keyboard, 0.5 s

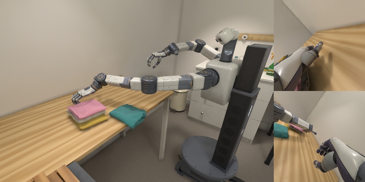R 119 328 1179, -46 88 -14, -84 -48 -27, 27, tips 15 26 124, 21 67 125, 4 68 126, -12 68 122, -27 70 109. L -371 520 903, -26 96 -13, 85 29 44, 0, tips 65 -96 79, 23 -81 105, 5 -84 111, -13 -78 106, -31 -69 91. Base. Camera 1315, 0 42 91, 100 -1 0

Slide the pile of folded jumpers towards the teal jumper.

R> x1 L> d6 f7 s6
